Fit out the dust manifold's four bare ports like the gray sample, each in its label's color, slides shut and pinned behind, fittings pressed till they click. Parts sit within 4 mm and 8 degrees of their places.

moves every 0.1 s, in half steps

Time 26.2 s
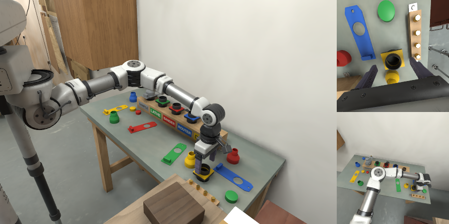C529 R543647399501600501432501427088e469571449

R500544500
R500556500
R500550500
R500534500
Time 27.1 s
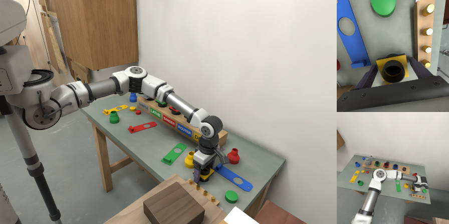C529 R543658400501600501432501427088e471577449

hold
hold
hold
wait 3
R499488503500496500500
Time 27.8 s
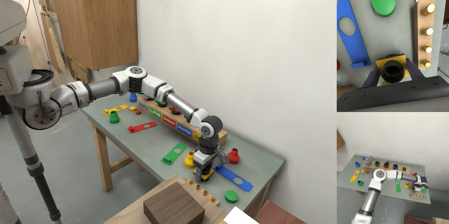C529 R543658400501600501432501427065e471577449

R501472508500492500500
R506448528500478500500
R512430551501462502500
R519418581500442500500
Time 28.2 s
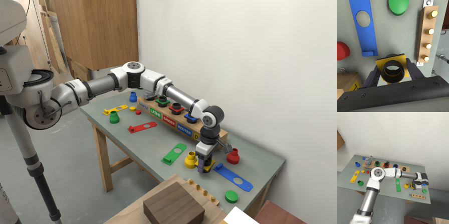C529 R545649406500600501445501417065e468572451

R525416603500424500500
R529422617500414500500
R530436620500410500500
R531460622500410500500
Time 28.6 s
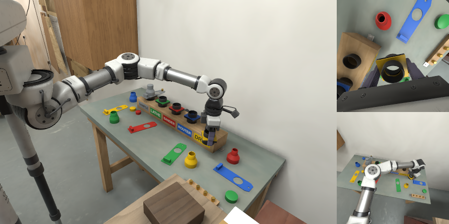C529 R550632429500600501503501400065e464564454

R530482618500412500500
R527500608500420500500
R523508593502430499500
R517512567502450499500
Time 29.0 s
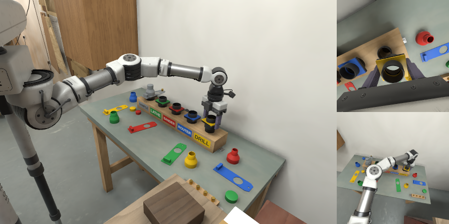C529 R556631453499600500559500419065e466566452

R512512541502470499500
R504510518
R501506506500496500500
R500502500500500500500
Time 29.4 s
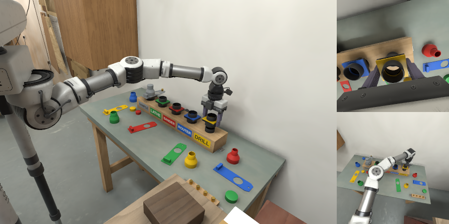C529 R557633458500600501570501428065e467568451

hold
hold
R500500500
R500502500
R502512499
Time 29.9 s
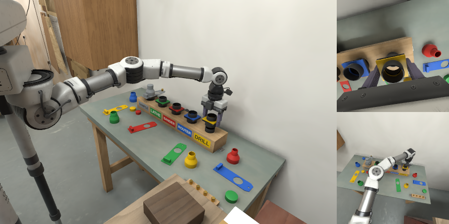C529 R557633458500600501570501428065e467568451

R501522497502502499500
R501524497
R500522500
R500526500
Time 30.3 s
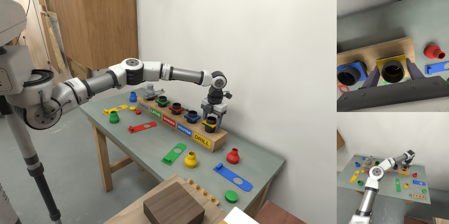C529 R557637458500600501569501428065e467570451

R500534500
R500536500
R502536499
R502540499
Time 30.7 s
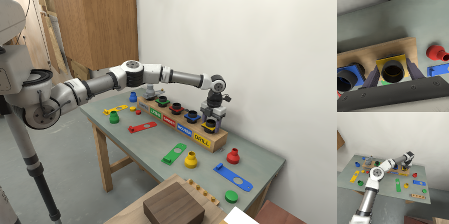C529 R557641458500600502569501428065e468572451

R502546499
hold
hold
R502524499
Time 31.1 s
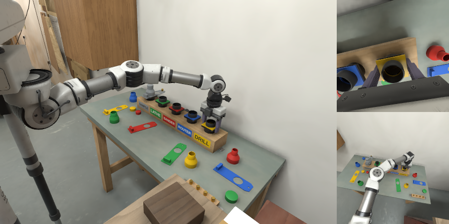C529 R557641458500600502569501428065e468572451

R500506500500500500510
R499502498500500500508
hold
R500500500
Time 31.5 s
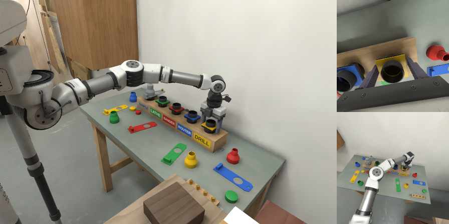C529 R557641458500600502569501428075e467572452

hold
hold
hold
hold
hold
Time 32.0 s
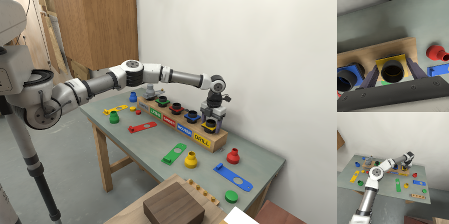C529 R557641458500600502569501428073e467572452

R500484500
R500464500
R501438497500502500500
R500424491500508500482
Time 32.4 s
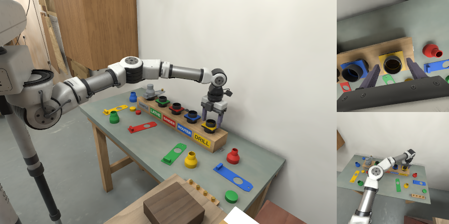C529 R557632458500600502568501427073e467568452

R502440475500524500500
R502466457500542500500
R506488436501564502500
R507500420501580502500
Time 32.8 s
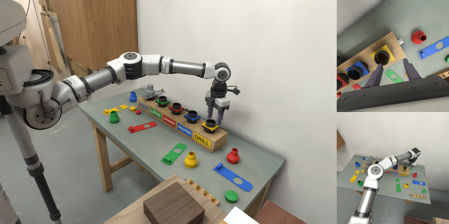C529 R558625447500600502537502407055e467563450

R507514409501588502500
R508526406498590501500
R508538406498592501500
R509546408501590502500
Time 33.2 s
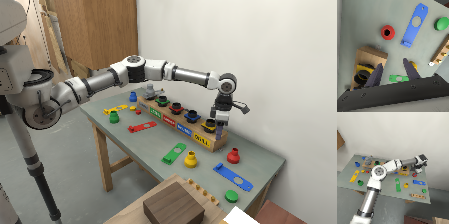C529 R560631427500600501470501404055e471566447

R508552417501582502500
R507552429498570501500
R504550450498550501500
R502544471500530500500
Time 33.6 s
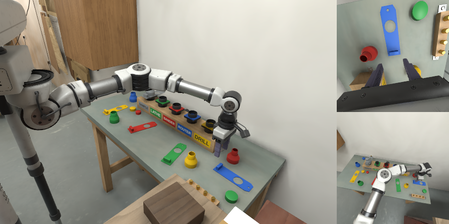C529 R561642414500600501431501427055e476572442

R501532484500514500500
R500518496
R501508502
hold
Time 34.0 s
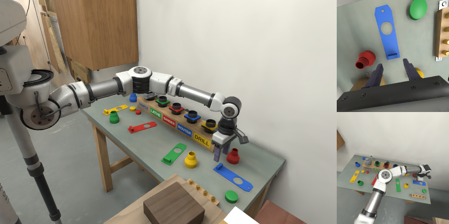C529 R561645413500600501429501430055e476574441

R500500500
hold
R500502500
R500508500
R500516500
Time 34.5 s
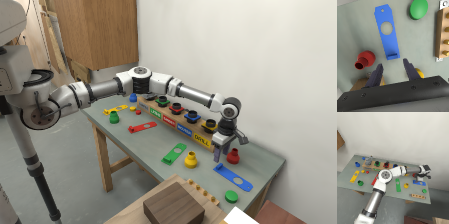C529 R561647412500600501429501430055e477575441

R500532500
R498546501
R498552501
R500550500
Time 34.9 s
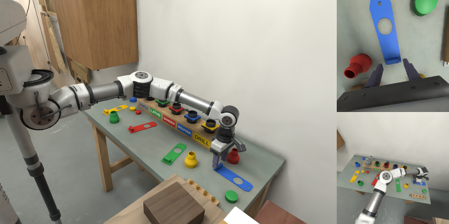C529 R561656413500600501429501430055e477579441

R500538500
R500524500
hold
R500502500
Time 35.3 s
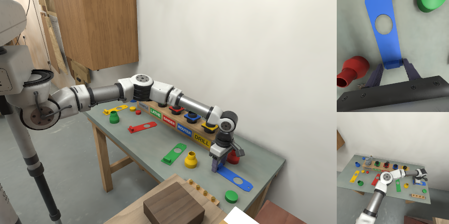C529 R561661413500600501429501430055e477582441

R500500500499502498466
hold
R500500500500500500500
hold
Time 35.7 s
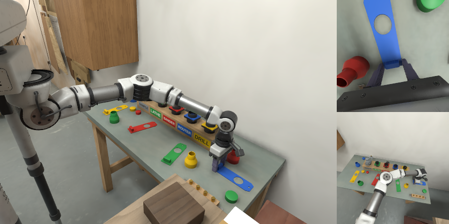C529 R561661413500600501428501430049e477582441

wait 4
R500500500500500500510
R500500500500500500506
hold
hold
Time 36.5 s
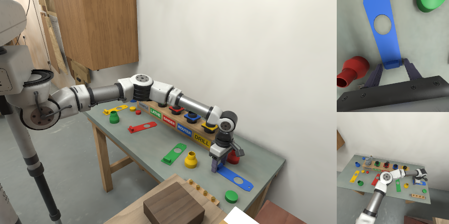C529 R561661413500600501428501430059e477582441

R500494500
R500482500
R500468500
R500454500
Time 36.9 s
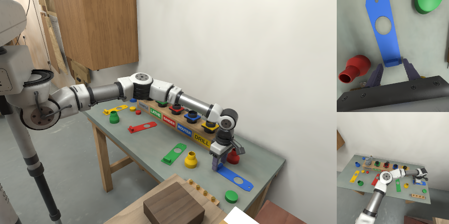C529 R561657413500600501428501430055e477580441

R500448500
R500448500
R500460500
R500478500
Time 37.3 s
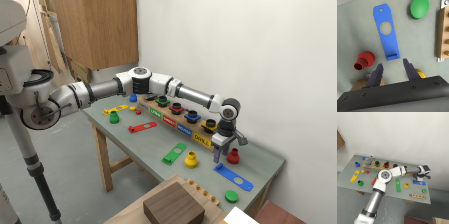C529 R561647413500600501428501430055e476575442

R500492500
R500498500
hold
hold
R500508500
